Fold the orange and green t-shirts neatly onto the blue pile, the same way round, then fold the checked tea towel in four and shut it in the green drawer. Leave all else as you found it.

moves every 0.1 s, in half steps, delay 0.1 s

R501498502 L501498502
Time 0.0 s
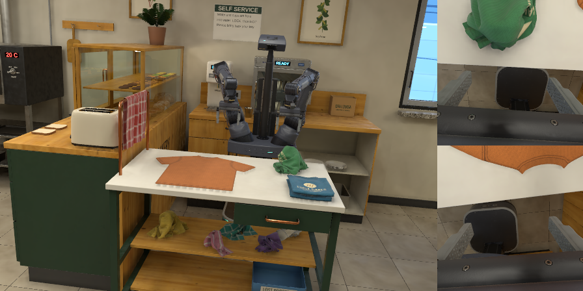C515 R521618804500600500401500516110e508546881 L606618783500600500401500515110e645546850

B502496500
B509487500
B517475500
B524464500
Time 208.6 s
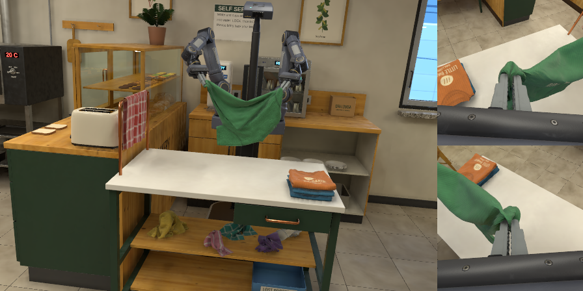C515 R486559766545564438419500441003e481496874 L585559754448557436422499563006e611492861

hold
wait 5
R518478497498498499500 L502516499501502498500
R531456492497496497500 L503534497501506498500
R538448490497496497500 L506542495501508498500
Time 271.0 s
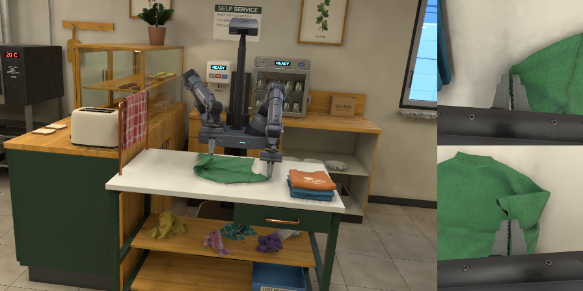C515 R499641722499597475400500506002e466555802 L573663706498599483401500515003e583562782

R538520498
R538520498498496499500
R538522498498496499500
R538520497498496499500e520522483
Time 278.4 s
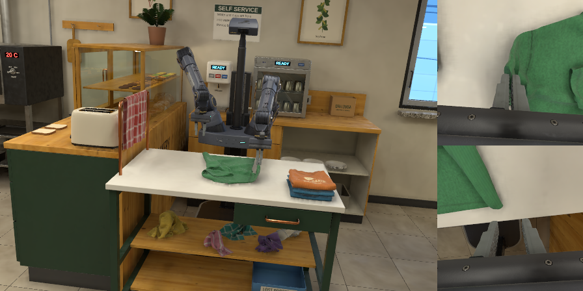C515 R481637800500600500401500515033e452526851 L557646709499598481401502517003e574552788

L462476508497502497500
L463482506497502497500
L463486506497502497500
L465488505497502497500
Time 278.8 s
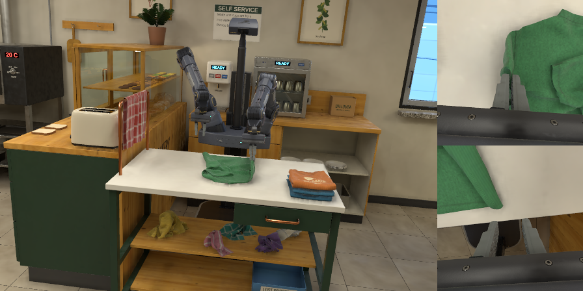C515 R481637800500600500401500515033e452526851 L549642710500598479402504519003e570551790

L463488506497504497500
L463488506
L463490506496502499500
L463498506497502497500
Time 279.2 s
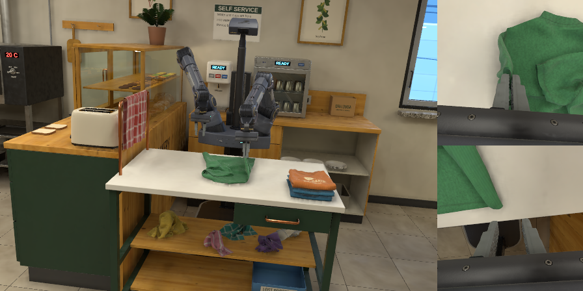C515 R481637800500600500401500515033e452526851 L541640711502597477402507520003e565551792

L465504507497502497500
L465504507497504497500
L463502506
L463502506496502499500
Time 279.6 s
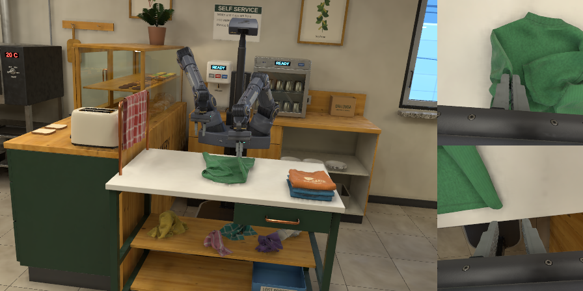C515 R481637800500600500401500515033e452526851 L532640712503597475403509522003e559552793

L463508506496502499500
L465514505497502497500
L470516504497502497500
L467518505497502497500
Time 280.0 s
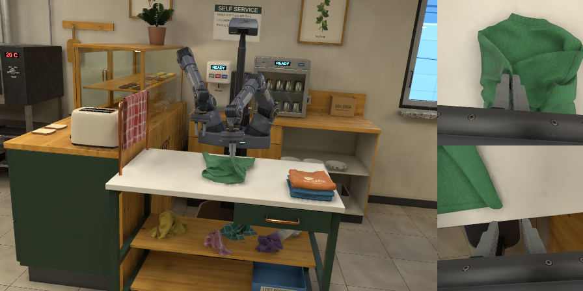C515 R481637800500600500401500515033e452526851 L524642713504596473403511523003e554554794

L467518505496504499500
L467518505496504499500
L469518506496502499500
L469522506497502497500
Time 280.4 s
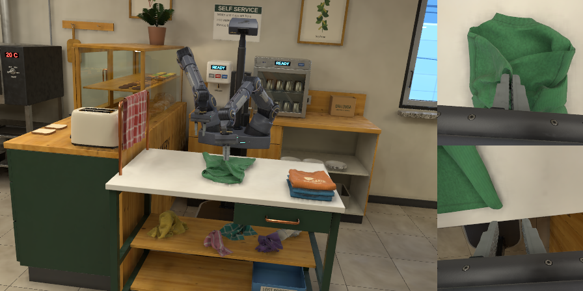C515 R481637800500600500401500515033e452526851 L517647714505595470404513525003e549558794

L471526506497502497500
L469528506497502497500
L469526506496502499500
L469526506496502499500
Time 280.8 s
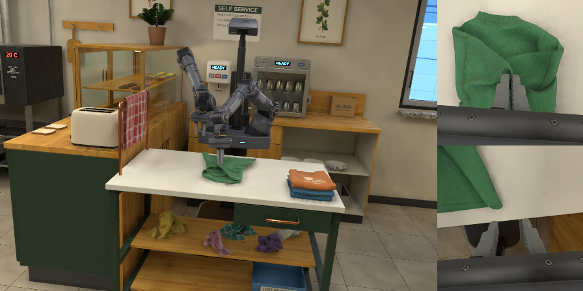C515 R481637800500600500401500515033e452526851 L510652715507594468405516526003e543563794

L477520506
L491508504498502499500
hold
hold
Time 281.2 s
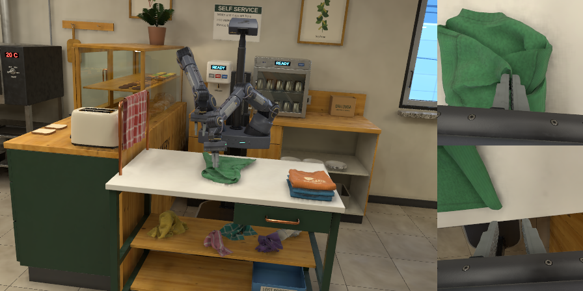C515 R481637800500600500401500515033e452526851 L505657716507594466405517527003e539567795

L502498501
hold
L501500502
L499506502
L497512503
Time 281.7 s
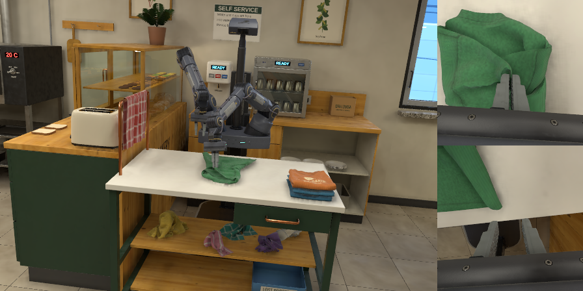C515 R481637800500600500401500515033e452526851 L505657716507594466405517527003e539567795

L497514503
L497512503500500500510
L499506502500500500505
L502500501500500500510
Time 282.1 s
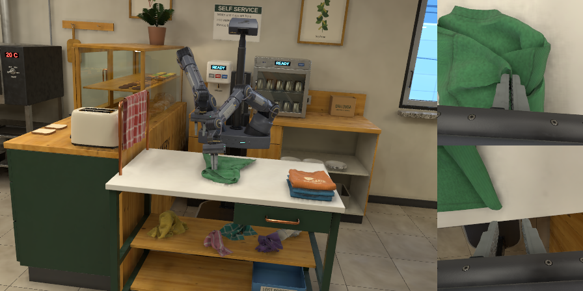C515 R481637800500600500401500515033e452526851 L504660716507594466405517527007e538569795

hold
hold
hold
hold
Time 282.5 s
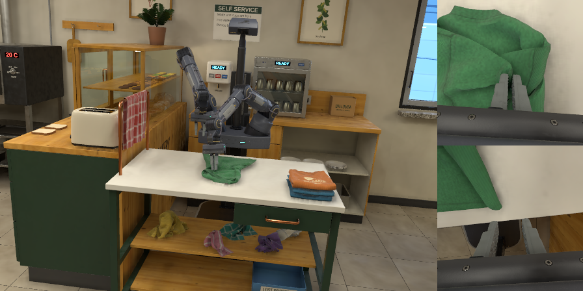C515 R481637800500600500401500515033e452526851 L504660716507594466405517527013e538570794

hold
hold
hold
hold
hold
hold
hold
L501498502
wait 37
L502498501500500500506
hold
hold
L501498502
hold
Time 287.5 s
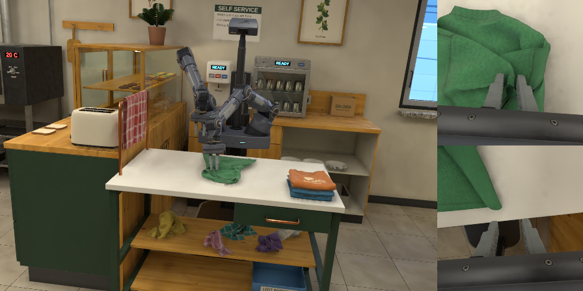C515 R481637800500600500401500515033e452526851 L504660716507594466405517527019e538570794

hold
L502498501500500500506
hold
L499498502
L489500503
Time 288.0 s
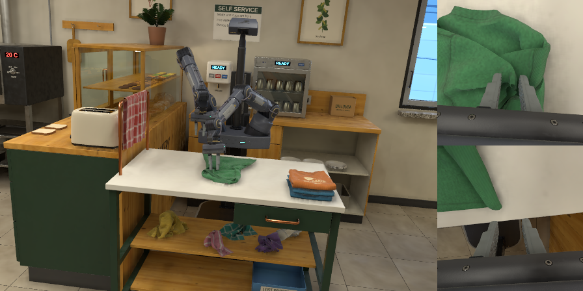C515 R481637800500600500401500515033e452526851 L504660716507594466405517527025e538570794

L480500503
L478502504
L476500504
L476500504
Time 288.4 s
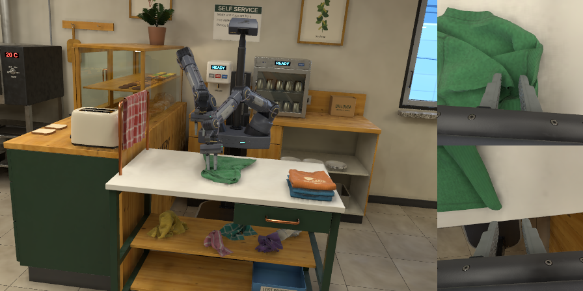C515 R481637800500600500401500515033e452526851 L499661716507594466405517527025e536574795

L483496501499500504512
L497482495497502510500
L510468488496504515523
L517462486495506517500
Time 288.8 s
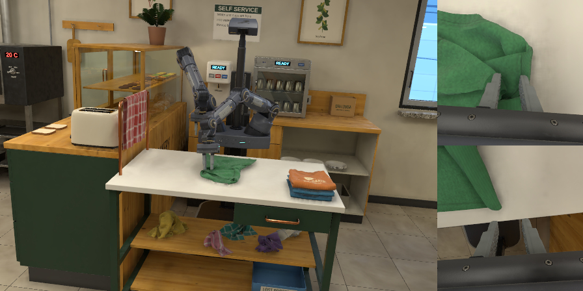C515 R481637800500600500401500515033e452526851 L496659716504594466405514527033e536573795

L517462486495506517513
L514464487495506517500
R506504502500498500500 L517470484494504515516
R518520497498490499500 L524486474491498510500
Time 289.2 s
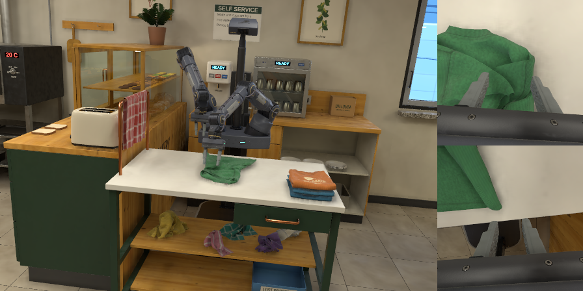C515 R481637800500600500401500515033e452526851 L499652712491592462405503531060e544564794

R529538494500484500500e492520448 L531504465491494504519
R533544493500482500500e495526436 L532510461491492504500
R531544492500482500500e501524438 L531510463491492504520
R533544495498482501500e508526438 L533510464489492503500
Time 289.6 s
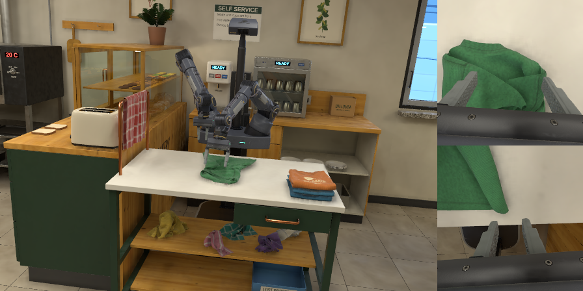C515 R486645799500600500400500504033e451531838 L505651704487588455404500527100e548564791

R528538496498484501500 L530508469489494501500
R517520499 L517504484
R506504500
hold
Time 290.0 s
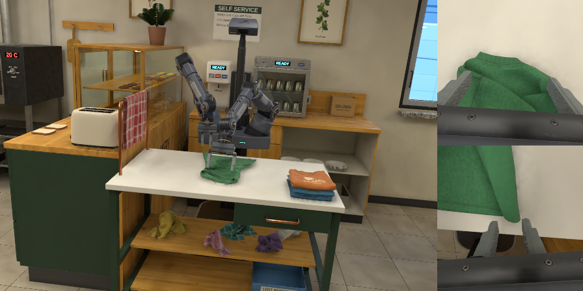C515 R491652797500600500400500495033e452534831 L510653698488586450403501524110e549566789

hold
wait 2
R502498501 L502498501
L504498501
hold
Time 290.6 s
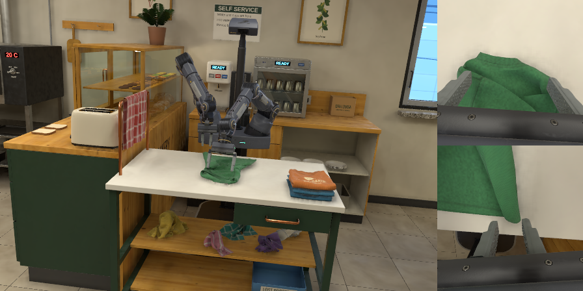C515 R491652797500600500400500495033e452534832 L510653698488586450403501524110e549566789

R502500501 L501498502499500502500
hold
hold
R501510502 L498508506
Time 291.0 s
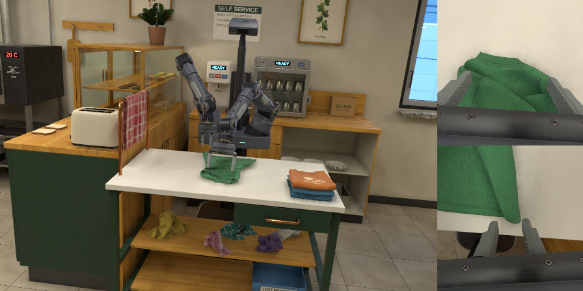C515 R491652797500600500400500495033e452534831 L510653698488586450403500524110e549566789

R499528502500500500503 L492522512
R498540501 L487532515
R498542501 L487532517
R499534502 L492526512
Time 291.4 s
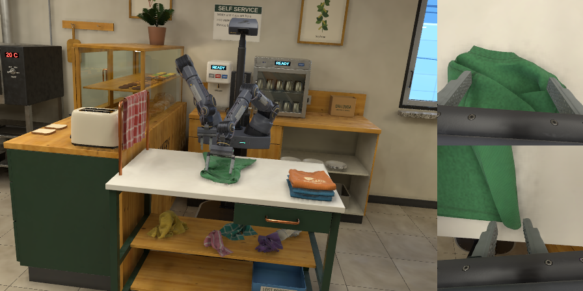C515 R491658797500600500400500495036e453537827 L508659701487586450403500524110e547567790

R500524500 L498518506
R502516501 L499512502
R502516501500500500500 L501512502
R501516502 L501510502
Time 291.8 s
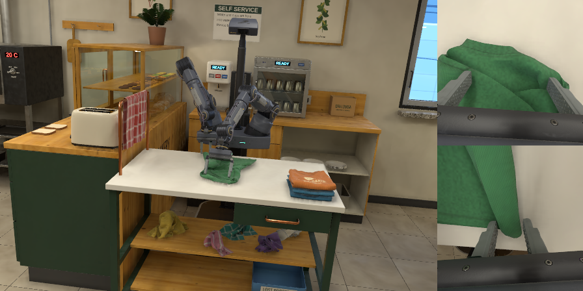C515 R490664797500600500400500495036e454540822 L507663702487586450403500524110e545570790

R501516502 L502510501
R501510502500500500497 L502508501
R501504502500500500495
R502504501
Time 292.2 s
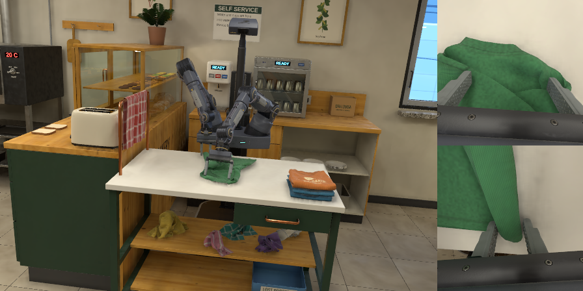C515 R491666797501600500400501495036e455541819 L507664701487585450403500524110e545571789

hold
R504504501499500502490
R504504501499500502490
R503504503
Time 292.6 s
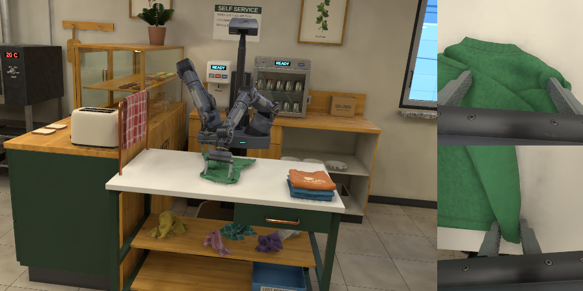C515 R491666797501600500400501495022e455541819 L507664701487585450403500524110e545571789

R503504503499500502496
R506504502
R505504504502500501495
R505504504
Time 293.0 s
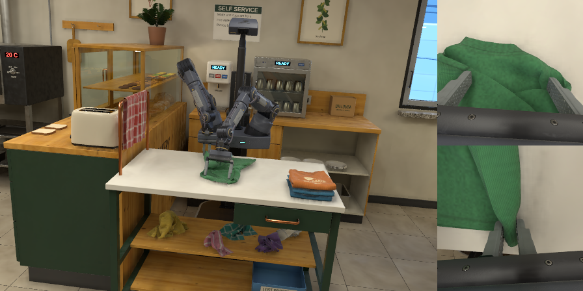C515 R492666797500600500400500494013e456541819 L507664701487585450403500524110e545571789

R503504503499500502497
R505504504
R505504504500500500497
R506504502
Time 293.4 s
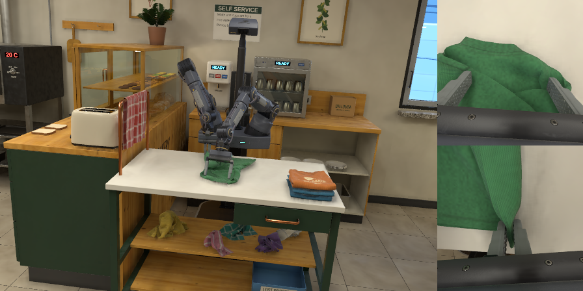C515 R493666797500600500400500495005e457541818 L507664701487585450403500524110e545571789

hold
R506504502
R508504502
hold
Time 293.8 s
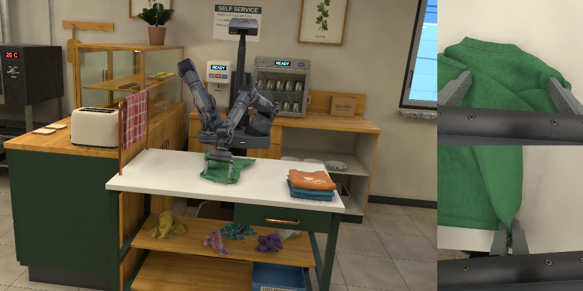C515 R494666797500600500400500495005e457541818 L507664701487585450403500524110e545571789

hold
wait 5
R507494504500502500500
R512484503500504500500
R513478504500506500500
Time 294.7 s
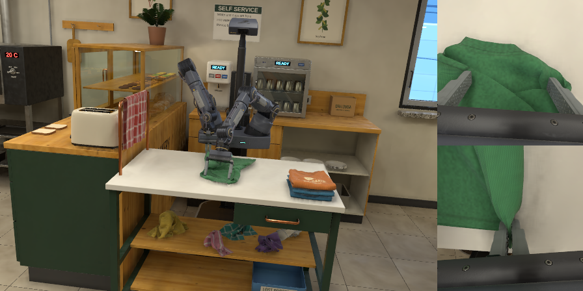C515 R494666797501600500400501495005e457541818 L507664701487585450403500524110e545571789

R512476503500506500500
R512476501500506500500
R514476502500506500500
R518480503500506500500
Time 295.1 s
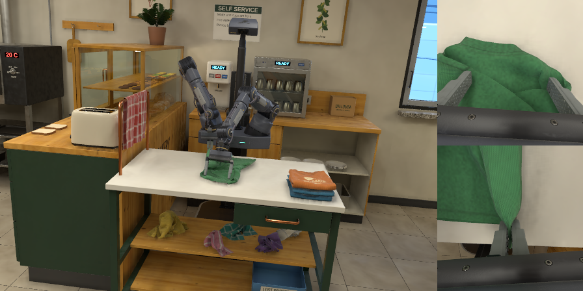C515 R497661797500600500400500500005e458538821 L507664701487585450403500524110e545571789

R523486507499506502500
R527488506500506500500
R529488508500506500500
R527488508500506500500
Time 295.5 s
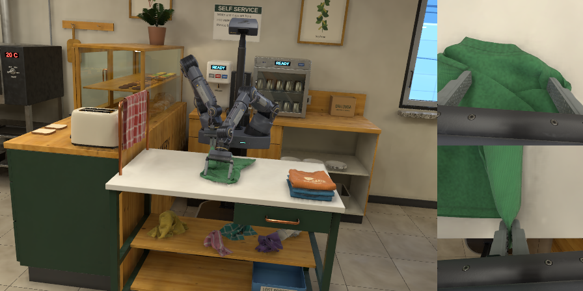C515 R502657798500600500400500505005e461536822 L507664701487585450403500524110e545571789

R527490508500506500500
R526496505500506500500
R523506507500506500500
R521510508e514510481
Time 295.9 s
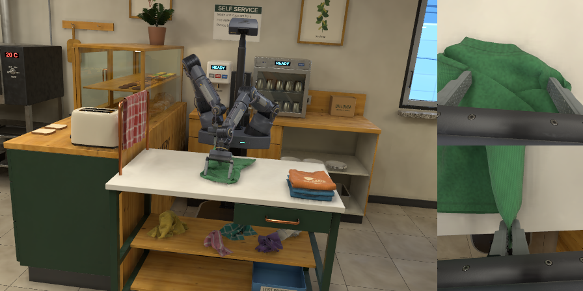C515 R507656799500600500400500509005e464535822 L507664701487585450403500524110e545571789

R521510508500504500500e513510483
R521510508500506500500
R523510509
R521510506500504500500
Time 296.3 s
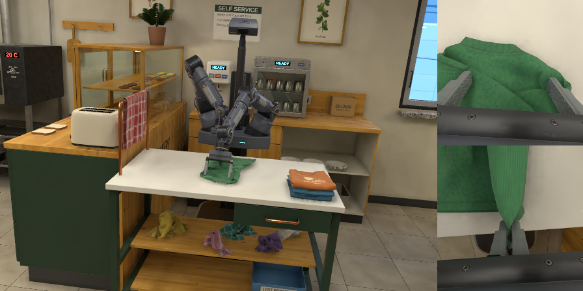C515 R511658801500600500401500513005e468537818 L507664701487585450403500524110e545571789

R519510506500504500500
R513506506
hold
hold
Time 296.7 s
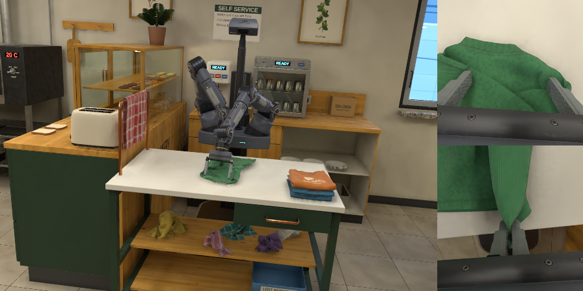C515 R515660802500600500401500515005e472538816 L507664701487585450403500524110e545571789

hold
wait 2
R498500508
R496500513
R497500516
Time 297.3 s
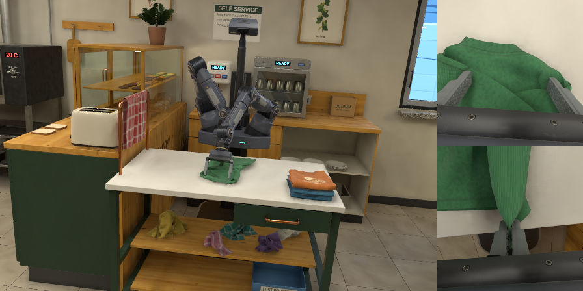C515 R515660803500600500401500515005e472537816 L507664701487585450403500524110e545571789

R497500516
R495500517
R495502517
R497502516
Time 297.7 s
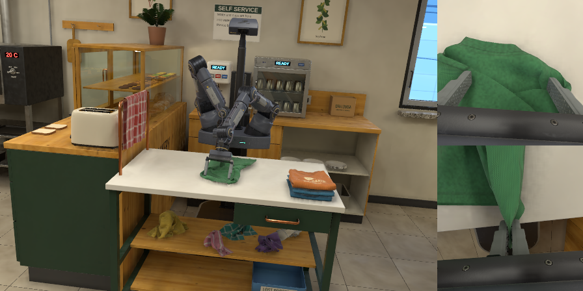C515 R514661806500600500401500515005e473537817 L507664701487585450403500524110e545571789

R497500516
hold
R499500504
hold
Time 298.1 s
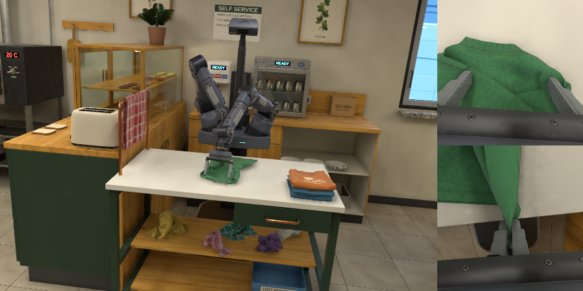C515 R513661808500600500401500515005e473536818 L507664701487585450403500524110e545571789

hold
hold
hold
R501500502
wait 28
R489494501
R480488498
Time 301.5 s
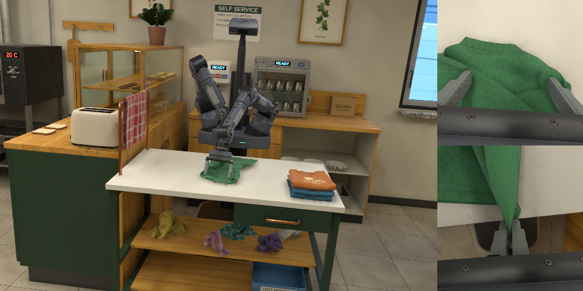C515 R513661808500600500401500515005e473536818 L507664701487585450403500524110e545571789

R476486497
R476486497
R476486495
R476488495
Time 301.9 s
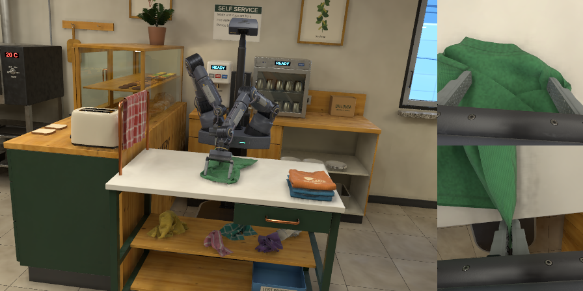C515 R507658807500600500401500515005e468534822 L507664701487585450403500524110e545571789

R473494499
R468500501
R468504501
R470506502
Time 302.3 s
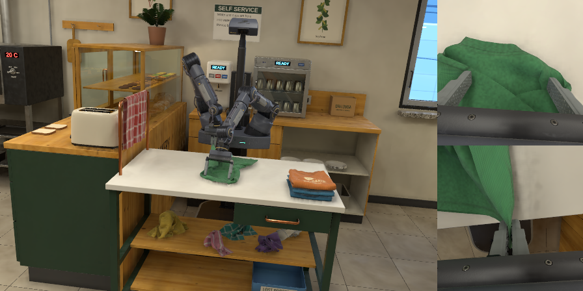C515 R501657807500600500401500515005e463533825 L507664701487585450403500524110e545571789

R470504504
R468504503
R468504501
R468504501
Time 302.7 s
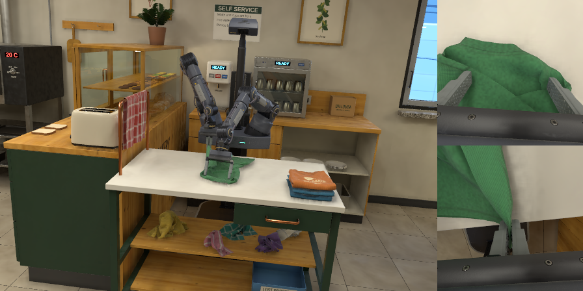C515 R493659807500600500401500515005e458533828 L507664701487585450403500524110e545571789

R468504503
R470506504
R474506503
R478506504e482506503
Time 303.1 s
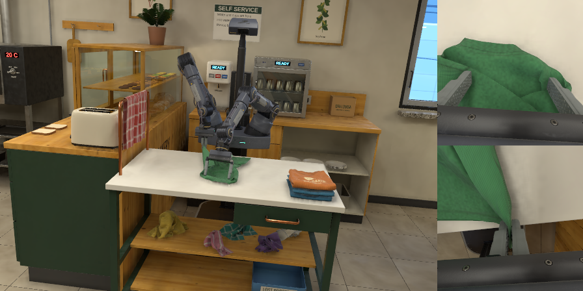C515 R487660807500600500401500515005e456533830 L507664701487585450403500524110e545571789

R477508506
R479508507
R489504503
hold
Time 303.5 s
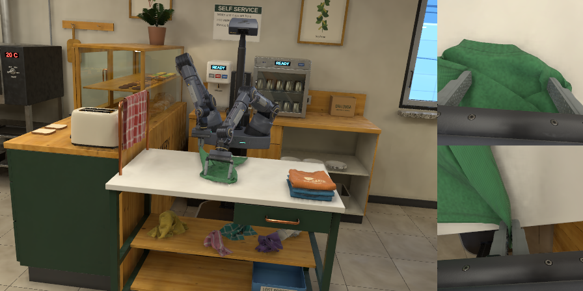C515 R482662808500600500401500515005e452534831 L507664701487585450403500524110e545571789

hold
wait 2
L503482505
L502462507
L502450507
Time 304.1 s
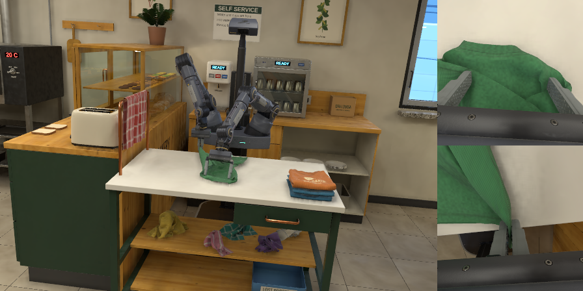C515 R482662808500600500401500515005e452535831 L507663702487586450403500524110e545570790

L501452511502500499474
L501458532512506495500
L501464554523512494460
L502466565527514491460
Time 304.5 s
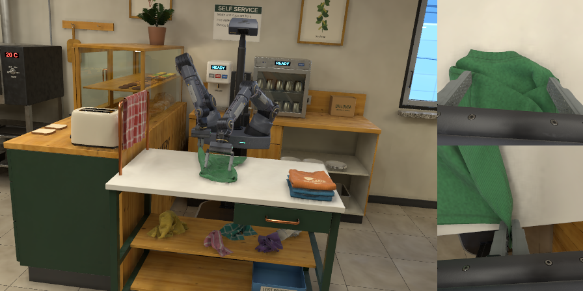C515 R482662808500600500401500515005e452534831 L507653705488588453403501526110e547563792

L502468567527516491460
L499470568527516491460
L501472563527514491462
L501480540516508494500
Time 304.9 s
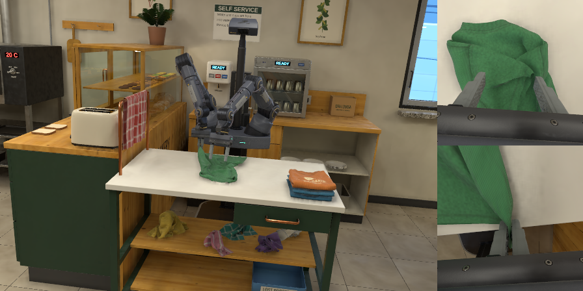C515 R482662808500600500401500515005e452534831 L507647719490596473407501537070e552556794

hold
hold
L502500501502500501500
hold
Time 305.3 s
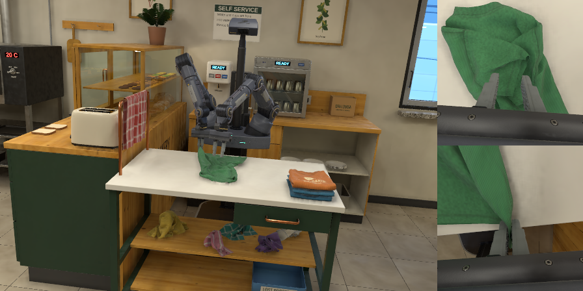C515 R482662808500600500401500515005e452534831 L507644724492598480408500540032e553554795

hold
hold
L489514495500496500500
L479530488498492499500
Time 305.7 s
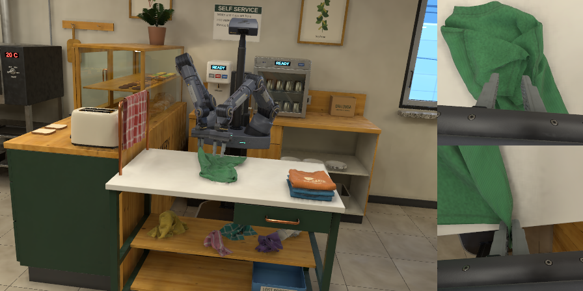C515 R482662808500600500401500515005e452534831 L507644724492598481408500540032e553555794

L476538483498490499500
L476536483500488500500
L475536485500488500500
L477534485499490502500
